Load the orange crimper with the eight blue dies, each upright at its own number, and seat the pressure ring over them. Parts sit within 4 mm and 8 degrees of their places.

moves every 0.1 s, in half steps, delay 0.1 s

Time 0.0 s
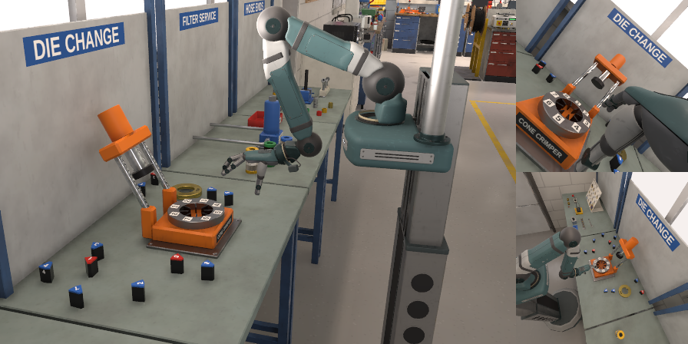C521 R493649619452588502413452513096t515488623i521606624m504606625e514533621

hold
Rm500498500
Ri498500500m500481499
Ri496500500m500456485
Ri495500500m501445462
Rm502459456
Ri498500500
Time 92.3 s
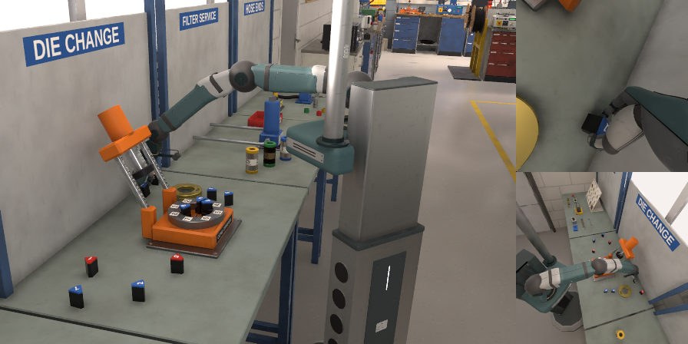C521 R404681678493579561443547433015t515526624i515568625m507544569e493575653

R508452494496508505500
R516446488494516509500m500500497
R529454479487528517500
R542470472484538522500m500500497
R544494473480538524500
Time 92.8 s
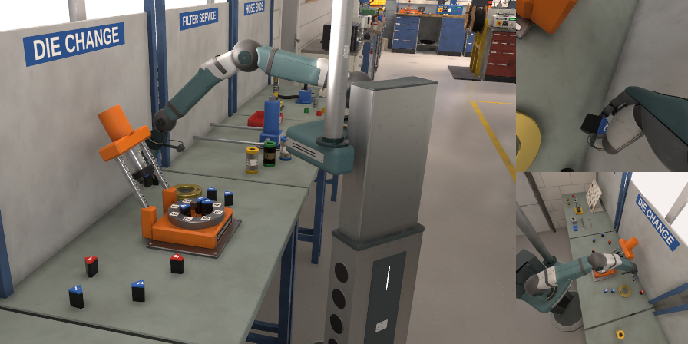C521 R409670675495582557428536440015t515526624i516568625m507544565e495559652

R540516476481534521500
R525532484487522512500m500501499
R511538492494510505500
R503534498
R500522500
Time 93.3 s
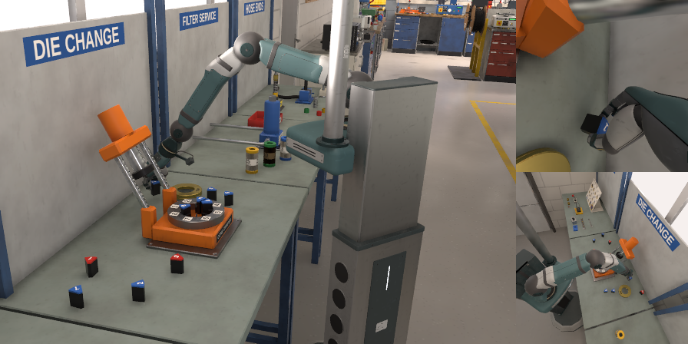C521 R416676670495588548413519454015t515526624i516567625m507545563e497553651

R502510499500500500500
hold
hold
hold
R501502502503496500500t502515496i502483495
R501508502504494499500t501512498i501487497
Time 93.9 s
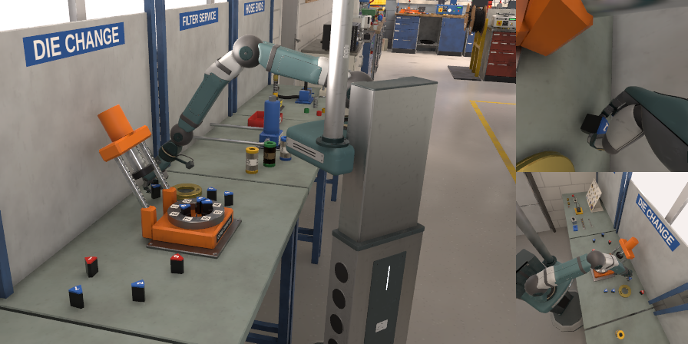C521 R416678670495588547413519454016t515526624i516567625m507545563e496556651

R501514502505492496500t501509498i501489497
R500514500506490495500t501507499i501491498
R500510500t500506499i500493499
R503508500502496499500t500505499i500495499
Rt500502500i500499500
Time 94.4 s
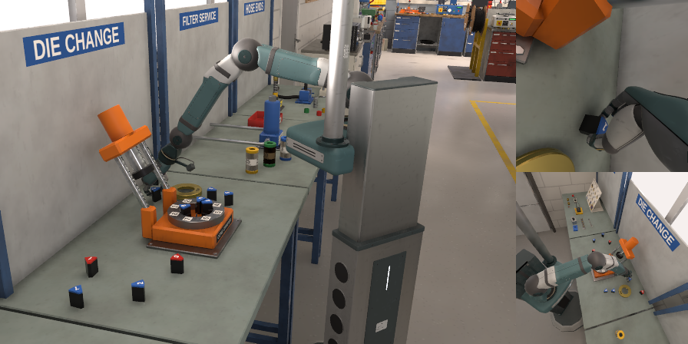C521 R416681670493586551417523449016t516525624i515567625m507545563e495558651

Rt500500499i501502500
Rt500498500i501504500
R500502500t500497500i500506500
Rt500495500i500506500m500499505
Rt500496500m500499506
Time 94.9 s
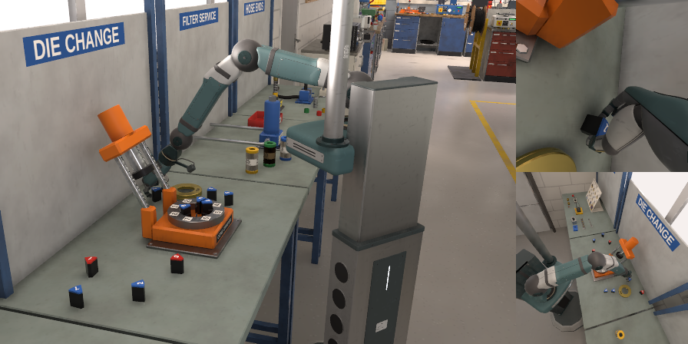C521 R416682670493586551417524449021t515522624i516571625m507545563e495559651

Rt500498500i500502500m500500506
R500498500500500503500m500500506
R503494500504498512500m500499505
R504492499506498523500t500502500m500499504
R506490498507498527500t500501500
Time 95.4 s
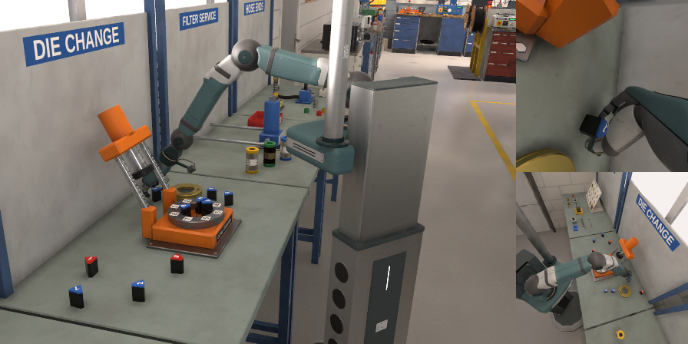C521 R416681670490585552417521449026t515518624i515575625m507544572e495558651

R506488498507498527500t500505500i500496500
R504494499505498516500t500505500
Ri500496500
Rt500504500i500496500
Rt500499500
